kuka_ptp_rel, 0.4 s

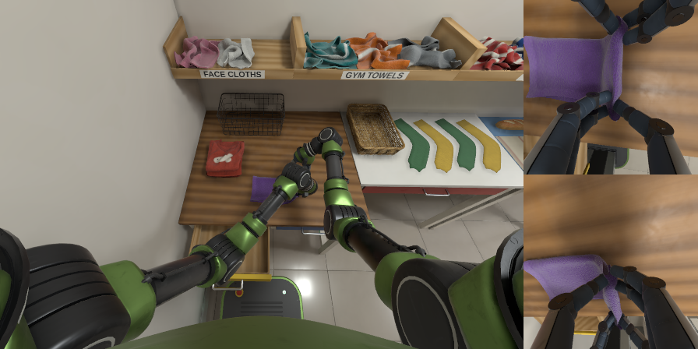R joints 5 29 65 48 -97 100, 614 -168 849, -15 14 -98, -13 -98 -12, 2, tips 0 -11 145, 12 8 147, -12 10 146. L joints -42 20 81 18 -73 120, 512 -156 848, 25 14 -96, -8 -98 -16, 0, tips 0 11 144, 12 -7 148, -12 -7 147. Torso joints 647. Base. Head 0 57. Camera 104 -3 1639, 54 0 -84, 0 -100 0

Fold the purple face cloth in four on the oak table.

R: PTP_REL {A1 -6.16, A2 -0.45, A3 5.91, A4 -5.18, A5 0.44, A6 5.97}
R: GRIP(0.0)
L: PTP_REL {A1 6.76, A2 -6.37, A3 11.10, A4 9.15, A5 -2.00, A6 -7.47}
L: GRIP(0.0)
